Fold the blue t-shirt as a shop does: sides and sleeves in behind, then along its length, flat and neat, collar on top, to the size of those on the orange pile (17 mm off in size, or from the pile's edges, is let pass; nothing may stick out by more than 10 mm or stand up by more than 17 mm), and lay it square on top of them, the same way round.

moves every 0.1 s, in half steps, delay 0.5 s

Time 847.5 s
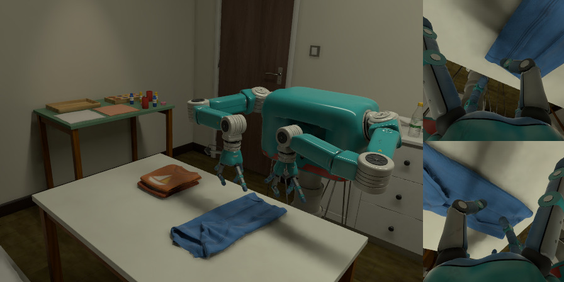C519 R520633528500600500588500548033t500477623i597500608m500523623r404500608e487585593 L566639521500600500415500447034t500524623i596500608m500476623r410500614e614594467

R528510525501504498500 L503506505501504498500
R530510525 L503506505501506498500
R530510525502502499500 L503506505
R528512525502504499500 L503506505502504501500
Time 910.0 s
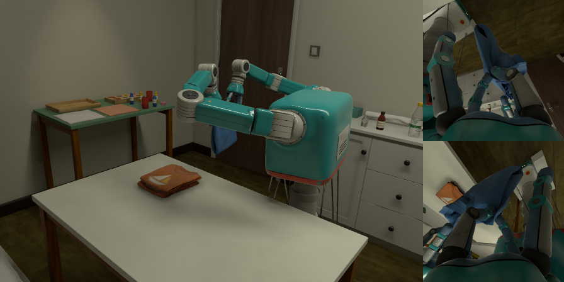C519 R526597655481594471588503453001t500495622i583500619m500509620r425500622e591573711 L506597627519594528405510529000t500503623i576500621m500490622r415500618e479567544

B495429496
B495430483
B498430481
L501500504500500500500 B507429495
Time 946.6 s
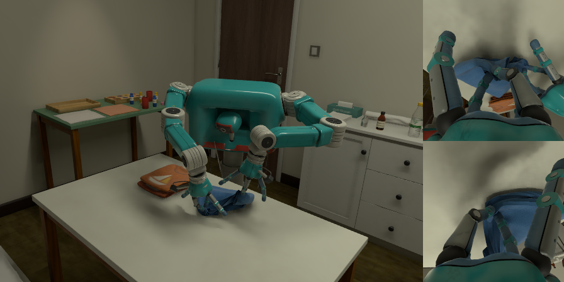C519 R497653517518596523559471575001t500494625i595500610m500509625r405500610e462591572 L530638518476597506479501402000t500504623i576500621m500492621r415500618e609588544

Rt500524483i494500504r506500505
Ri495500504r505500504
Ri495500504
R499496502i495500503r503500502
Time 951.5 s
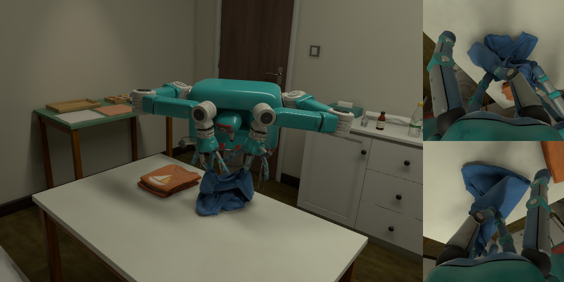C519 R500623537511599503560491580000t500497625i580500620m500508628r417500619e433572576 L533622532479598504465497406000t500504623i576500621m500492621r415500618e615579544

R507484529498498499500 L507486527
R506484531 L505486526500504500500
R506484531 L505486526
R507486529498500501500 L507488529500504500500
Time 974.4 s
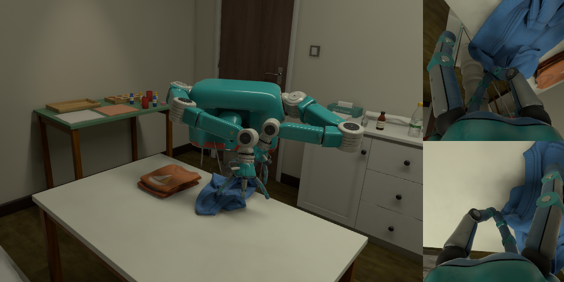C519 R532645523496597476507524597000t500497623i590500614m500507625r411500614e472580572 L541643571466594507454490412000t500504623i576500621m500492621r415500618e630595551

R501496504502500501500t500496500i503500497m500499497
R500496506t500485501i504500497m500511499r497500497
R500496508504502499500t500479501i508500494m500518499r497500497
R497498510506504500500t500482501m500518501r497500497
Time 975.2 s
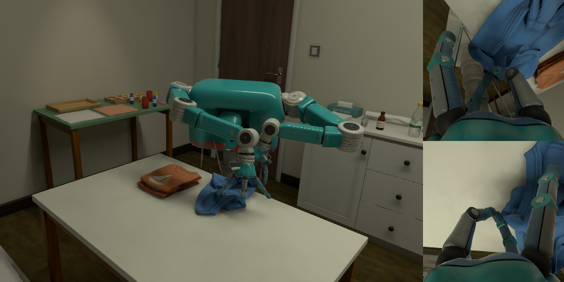C519 R532645523496597477507524597000t500496622i589500615m500507624r408500613e472580572 L541643571466594507454490412000t500504623i576500621m500492621r415500618e630595551

R499500512510504501500
R499500510510504501500t500501500m500499500
R497502510508502502500
R499508510506502502500
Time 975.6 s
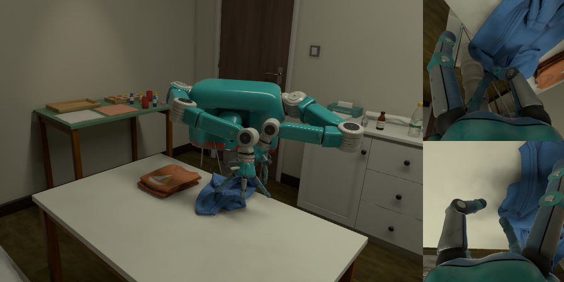C519 R532645525495598482509518598035t500475623i595500609m500524623r406500610e473581572 L541643571466594507454490412000t500504623i576500621m500492621r415500618e630595551

R500512508506502502500
R498514506505500504500
R499516504505500504500
R499516504504500501500
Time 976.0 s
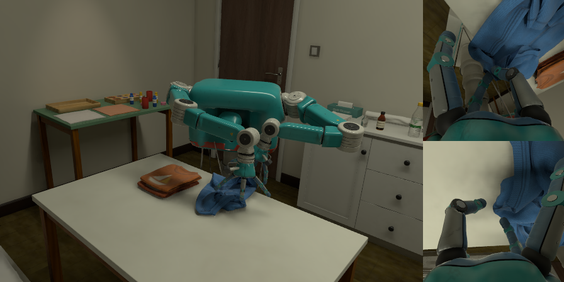C519 R531645527495599490512510599036t500475623i596500608m500525623r404500609e474582572 L541643571466594507454490412000t500504623i576500621m500492621r415500618e630595551

R499516502
R499514502
R501514502502500501500
R501514502
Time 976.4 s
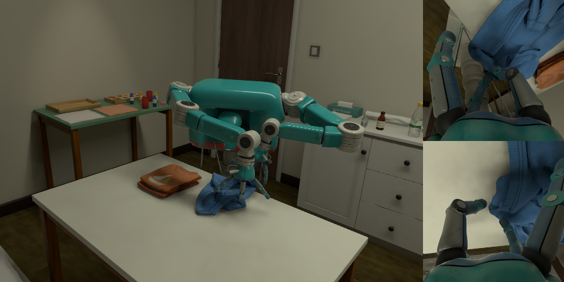C519 R531648529493600495513506599034t500476623i596500608m500524623r404500608e475584573 L541643571466594507454490412000t500504623i576500621m500492621r415500618e630595551

R499512502
R499508502
R502506501
R502504501e501514502
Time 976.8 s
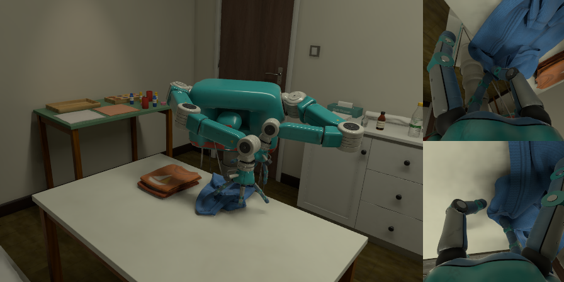C519 R531652529492600497513504599034t500476623i596500608m500524623r404500608e477586573 L541643571466594507454490412000t500504623i576500621m500492621r415500618e630595551

hold
hold
hold
R498496499501500498500t500504500m500496500
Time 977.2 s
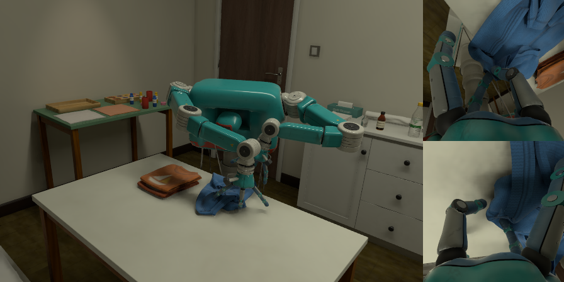C519 R531655530492600498513503599034t500476623i596500608m500524623r404500608e478588574 L541643571466594507454490412000t500504623i576500621m500492621r415500618e630595551

R497494497t500505500m500495500
R497494497m500495500
R499496498t500505500m500495500
R499496498t500505500m500495500
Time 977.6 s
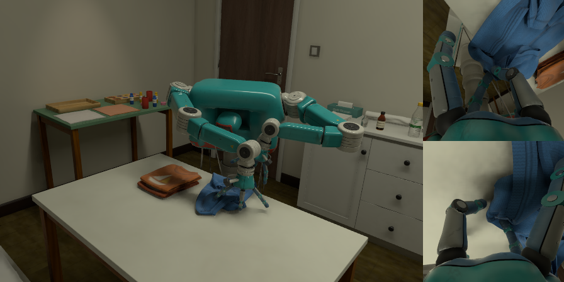C519 R531657530492600498513503599034t500476623i596500608m500524623r404500608e478590574 L541643571466594507454490412000t500504623i576500621m500492621r415500618e630595551

R500496500500498500500t500505500m500495500
Rt500505500m500495500
Rt500505500m500494500
Rt500505500m500494500
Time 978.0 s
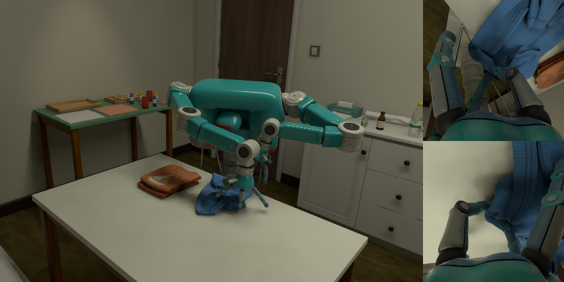C519 R531656529493600498513503599025t500481623i596500608m500519623r404500608e477590574 L541643571466594507454490412000t500504623i576500621m500492621r415500618e630595551

Rt500505500m500494500
Rt500505500m500494499
Rt500505500m500493499
Rt500505500m500493499
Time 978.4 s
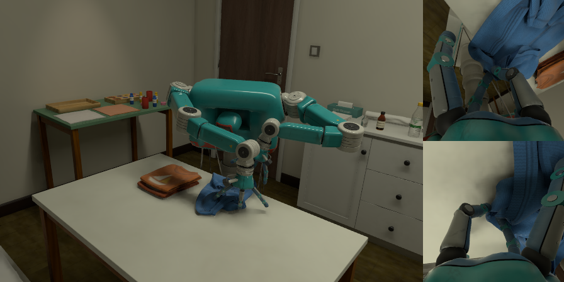C519 R531656528493600498512502599014t500487623i596500608m500514624r404500608e478590574 L541643571466594507454490412000t500504623i576500621m500492621r415500618e630595551

Rt500506499m500492501
Rt500507499m500490500
Rt500505498m500490498
Rt500512493i498500502m500480489r502500502
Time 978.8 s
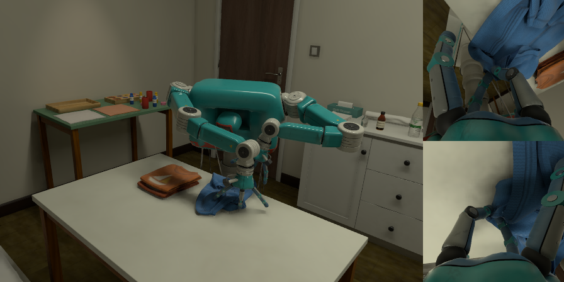C519 R531656528493600498512502599004t500492624i596500608m500509624r404500608e478590574 L541643571466594507454490412000t500504623i576500621m500492621r415500618e630595551

Rt500519487i495500504m500468480r505500504
Rt500524483m500462473
Rt500523484i495500504m500462474r505500504
Ri495500504r505500504
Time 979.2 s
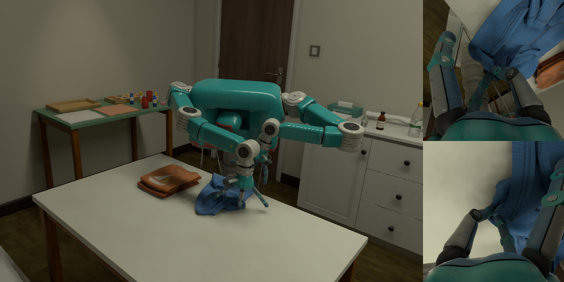C519 R531656528493600498512503599000t500494625i596500608m500508628r404500608e478590574 L541643571466594507454490412000t500504623i576500621m500492621r415500618e630595551

Ri495500504r505500504
Ri494500504r506500504
Ri494500504r506500504
Ri494500504r506500504
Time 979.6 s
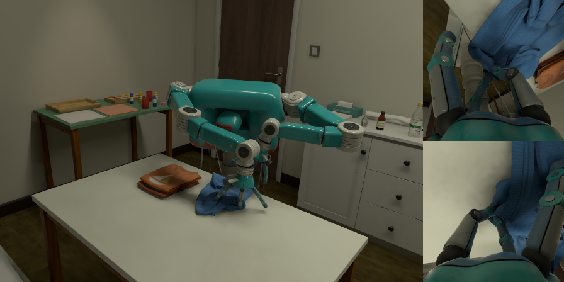C519 R531656529493600498512502599000t500495625i592500612m500507628r408500612e478590574 L541643571466594507454490412000t500504623i576500621m500492621r415500618e630595551

Ri494500503r506500503
Ri494500503
hold
Ri495500502r504500502
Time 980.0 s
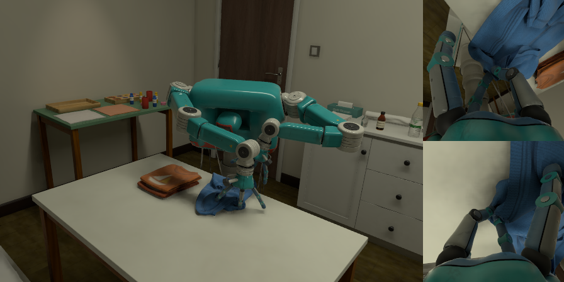C519 R531656528493600498512503599000t500495625i587500616m500506628r414500616e478590574 L541643571466594507454490412000t500504623i576500621m500492621r415500618e630595551

Rr504500502
hold
Ri498500501
hold
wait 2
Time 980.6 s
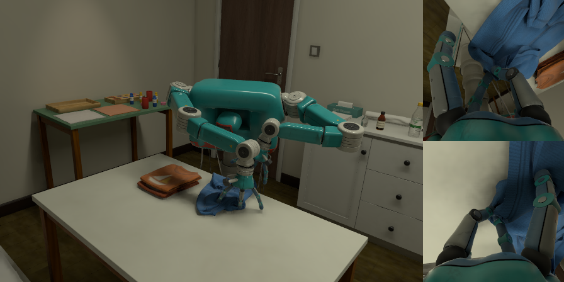C519 R531656528493600498512503599000t500495625i579500620m500506628r421500620e478590574 L541643571466594507454490412000t500504623i576500621m500492621r415500618e630595551

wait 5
R500496500
R500492500
R500490500498500501500
R500486500
R500484500498500499500
R501482498496500499500
R501482496496498501500
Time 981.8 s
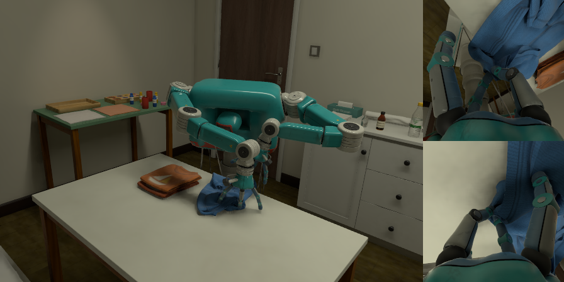C519 R531656528493600498512502599000t500495625i576500621m500506628r424500622e478590574 L541643571466594507454490412000t500504623i576500621m500492621r415500618e630595551

R501484496496498501500
R500484494496498499500
R500486494494498498500
R498488491492498500500
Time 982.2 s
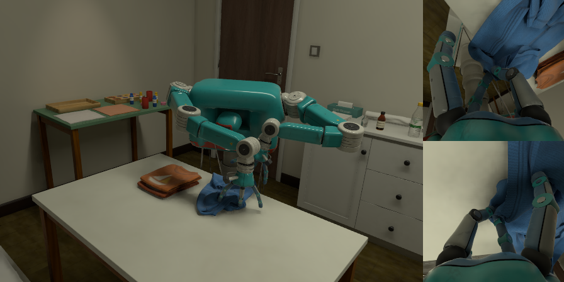C519 R531654528493600497512504599000t500495625i576500622m500506628r424500622e477589574 L541643571466594507454490412000t500504623i576500621m500492621r415500618e630595551

R499488487492496500500
R498488485492496498500
R499490483492496498500
R499492481492494498500
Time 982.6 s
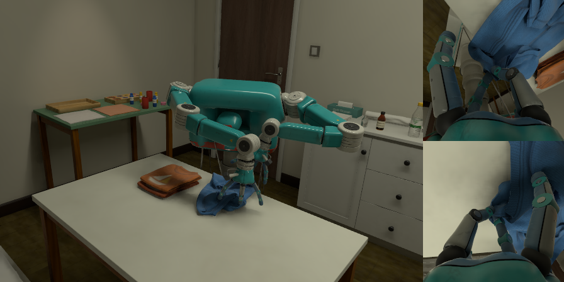C519 R530650526493600493511508599000t500495625i576500622m500506628r424500622e476587573 L541643571466594507454490412000t500504623i576500621m500492621r415500618e630595551

R499492481492494500500
R499494483492496500500
R498498485492496500500
R496502484492496500500
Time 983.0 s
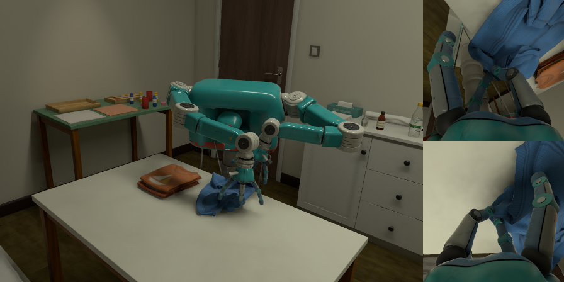C519 R530648523494599487509513599000t500495625i576500622m500506628r424500622e475585573 L541643571466594507454490412000t500504623i576500621m500492621r415500618e630595551

R496502484492496500500
R497504487492496500500
R497504487492496500500
R499506489494496500500
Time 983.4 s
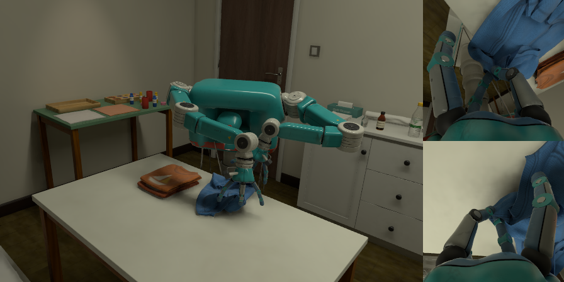C519 R530648519495598481505519598000t500495625i576500622m500506628r424500622e475585573 L541643571466594507454490412000t500504623i576500621m500492621r415500618e630595551

R498504491494496500500
R500504494
R499502496
R501500498498500499500
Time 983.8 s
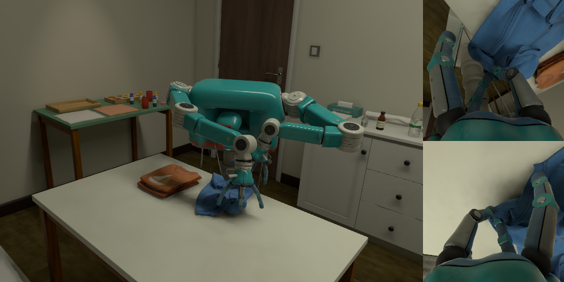C519 R529649515496597475502525597000t500495625i576500622m500506628r424500622e474586573 L541643571466594507454490412000t500504623i576500621m500492621r415500618e630595551

hold
hold
hold
hold
